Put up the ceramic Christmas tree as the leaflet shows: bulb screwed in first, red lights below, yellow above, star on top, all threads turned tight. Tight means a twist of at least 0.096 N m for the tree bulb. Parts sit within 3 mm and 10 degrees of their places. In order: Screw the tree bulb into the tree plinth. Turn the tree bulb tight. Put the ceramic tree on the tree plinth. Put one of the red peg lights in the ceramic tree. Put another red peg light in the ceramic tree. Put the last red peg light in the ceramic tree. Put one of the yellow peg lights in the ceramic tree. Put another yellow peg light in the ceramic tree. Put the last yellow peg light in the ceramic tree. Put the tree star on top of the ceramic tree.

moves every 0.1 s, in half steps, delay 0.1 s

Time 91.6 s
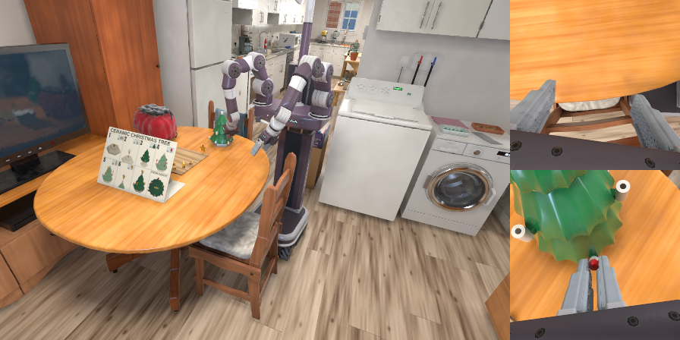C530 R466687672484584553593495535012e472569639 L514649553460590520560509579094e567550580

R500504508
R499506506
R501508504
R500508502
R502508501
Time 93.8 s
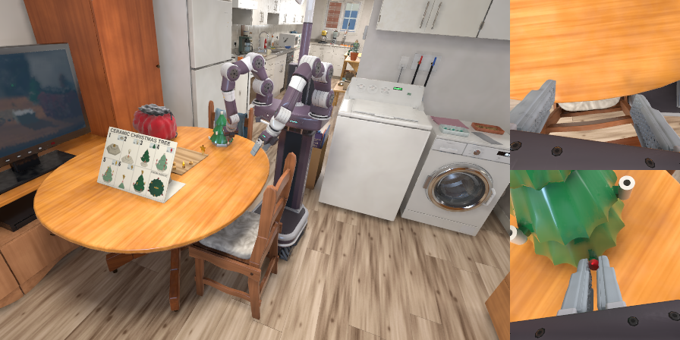C530 R465690674484583553593495535012e471573640 L514649553460590520560509579094e567550579

hold
R502496501498502500500
R504486499
R505476495
R507478486
R510488481
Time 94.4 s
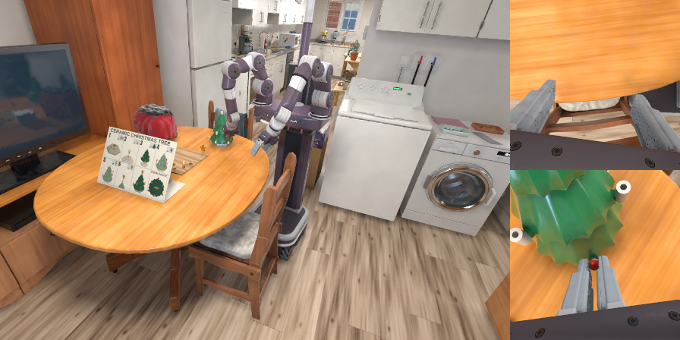C530 R466687673484584553594496535012e472570640 L514649553460590520560509579094e567550580

R509496486
R505500495
hold
hold
hold
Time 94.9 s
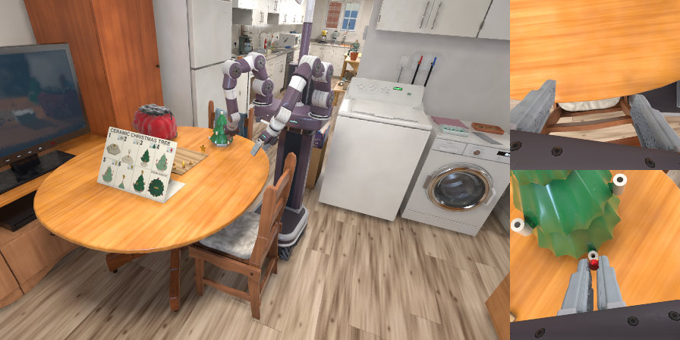C530 R467686670484584553594496534012e473569637 L514649553460590520560509579094e567550580

R501498504
R498498509
R497500511
R498500511500498500500
R498500511
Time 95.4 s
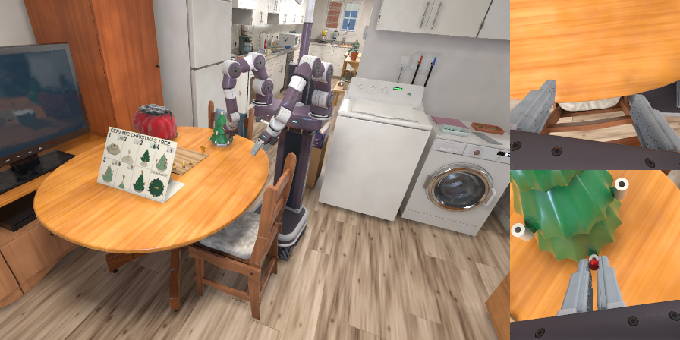C530 R466686672484584553594496535012e473569639 L514649553460590520560509579094e567550580

R498500511
R498502509
R498504507
R499506504
R503508503
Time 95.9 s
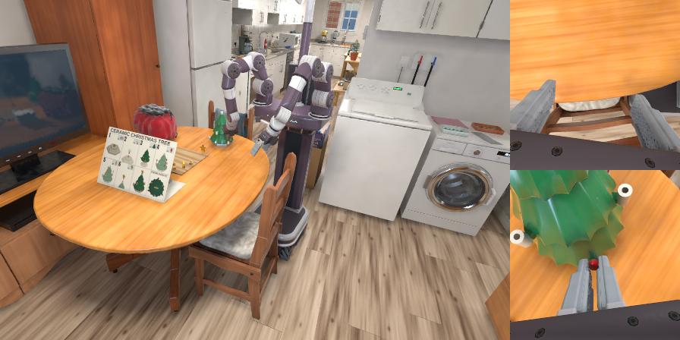C530 R465688674484584553593496535012e472570641 L514649553460590520560509579094e567550580

R502510501
R502510501
R502508500
R502508500
R502508500
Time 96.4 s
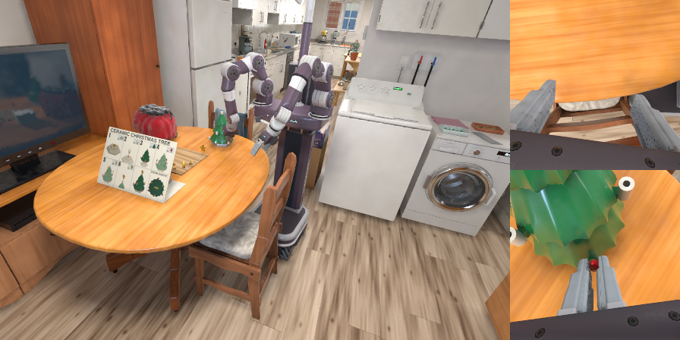C530 R465690674484583553594496535012e471573641 L514649553460590520560509579094e567550580

R500498502
hold
hold
hold
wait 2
R502500500
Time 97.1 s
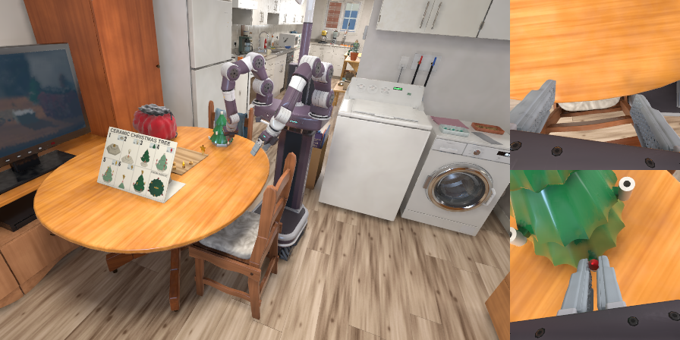C530 R465690674484583553593496535012e471573641 L514649553460590520560509579094e567550580

R502504500
R502508500
R502498501
R500496502
hold
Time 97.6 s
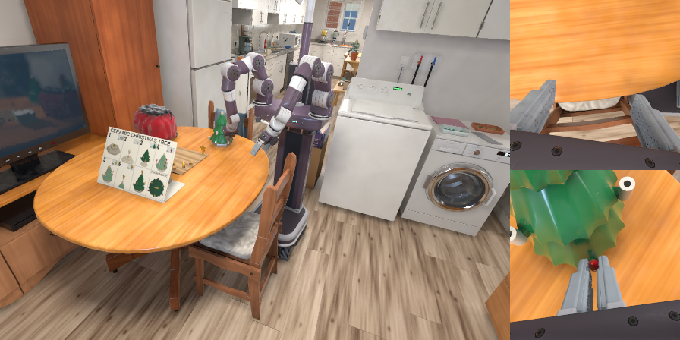C530 R466690674484583553593496535012e471573641 L514650553460589520560509579094e567550579

hold
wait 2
R503486497
R504476493
R508478484
R511488479
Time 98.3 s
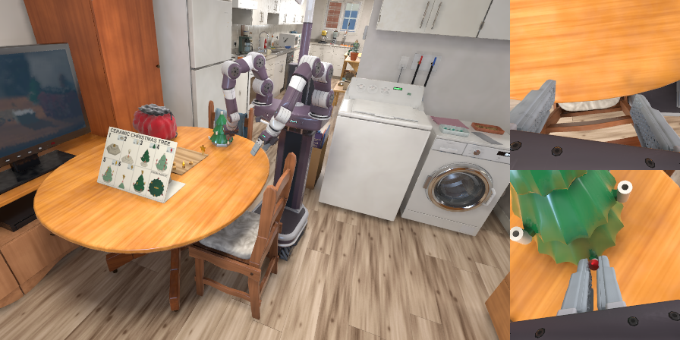C530 R466687673484584552593496535012e472570640 L514649553460590520560509579094e567550580

R508496484
hold
hold
hold
hold
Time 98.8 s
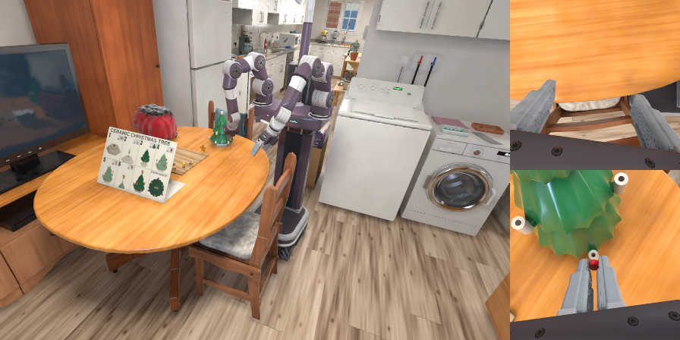C530 R467686670484584553593496535012e474569637 L514649553460590520560509579094e567550580

R502498501
R501498506
R498500509
R498500511
R498500511
R498500511
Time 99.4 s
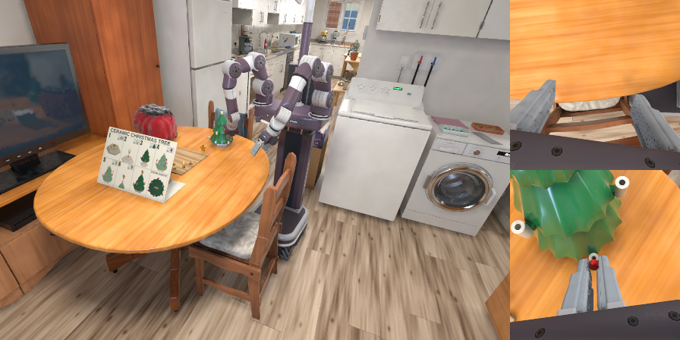C530 R467687671484584553593495535012e473569639 L514649553460590520560509579094e567550580

R498500511
R498500509
R498504509
R499506506
R503508503
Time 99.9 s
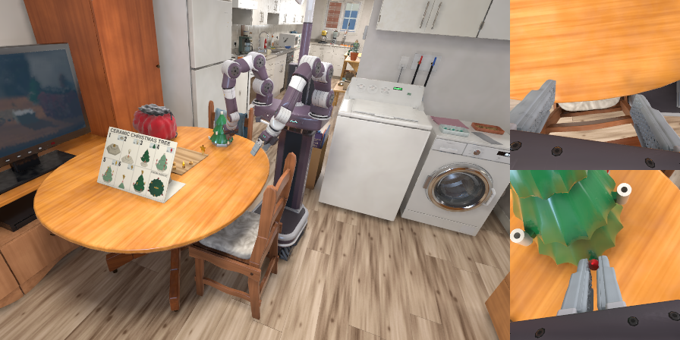C530 R466687674484584553593496535012e472570641 L514649553460590520560509579094e567550580

R502508501
R502510500
R502510500
R502508501
R502498501
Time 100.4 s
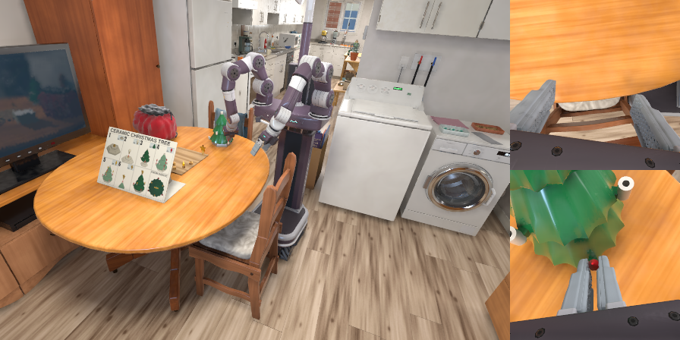C530 R466690674484583553593496535012e471573641 L514649553460590520560509579094e567550580

hold
hold
hold
hold
hold
hold
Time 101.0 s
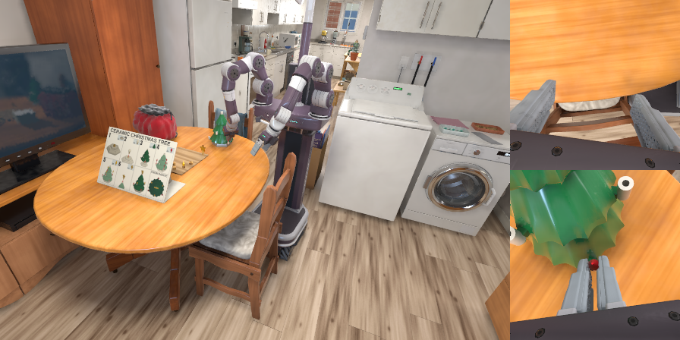C530 R466690674484584553593496535012e471573641 L514649553460590520560509579094e567550580

R500502502
R500506502
R502498501
R500498502
hold
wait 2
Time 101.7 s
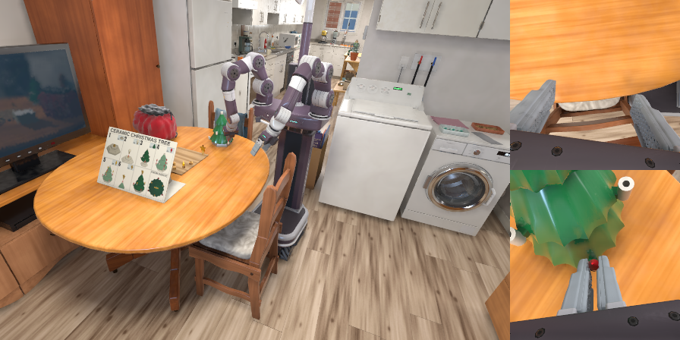C530 R466690674484584553593496535012e471573641 L514649553460590520560509579094e567550580

hold
R502498500
R500494500499502502500
R498492500499502506500
R500494500502500508500
R500498500501500506500
R502504500
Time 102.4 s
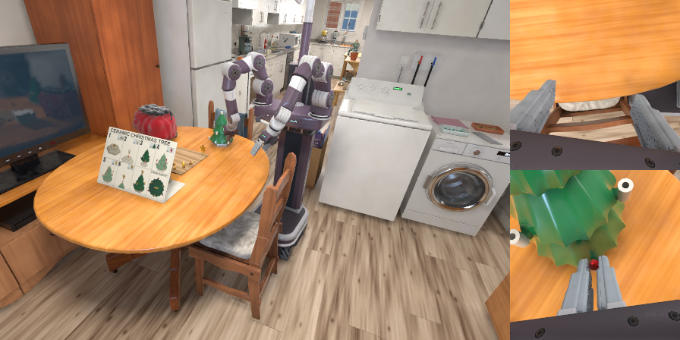C530 R465689674482583553594499535012e473572641 L514649553460590520560509579094e567550580

R502508501
R502508501
R502508501
R502508500
R502508500
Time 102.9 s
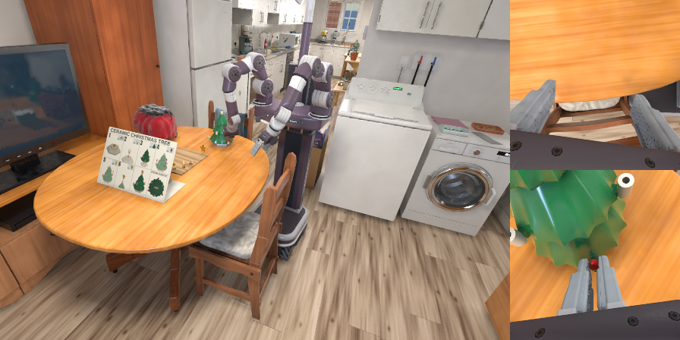C530 R465691674481583553594500534012e472575640 L514649553460590520560509579094e567550580

R502508500
R502508500
hold
hold
hold
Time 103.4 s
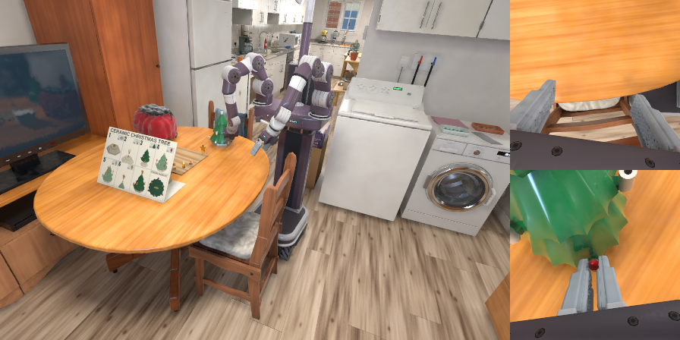C530 R465693674481582553594500534012e472577640 L514649553460590520560509579094e567550580

R502498500500500500510
R502498500500500500508
hold
hold
R506494490496498499500
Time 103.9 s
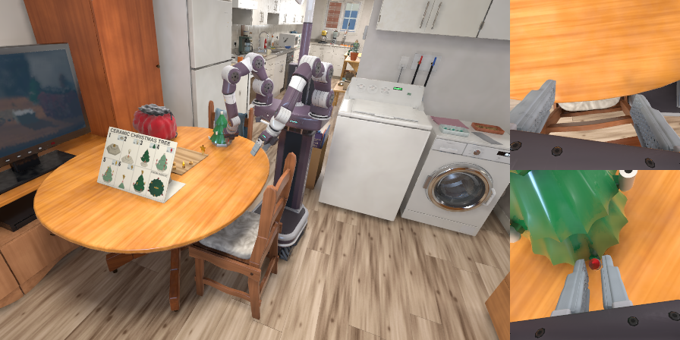C530 R465693674481582553594499535020e472577640 L514649553460590520560509579094e567550579

R511484469490496494500
R494476448483488488500
R459476434475474481500
R428476431473464482508
R410472435480460486500
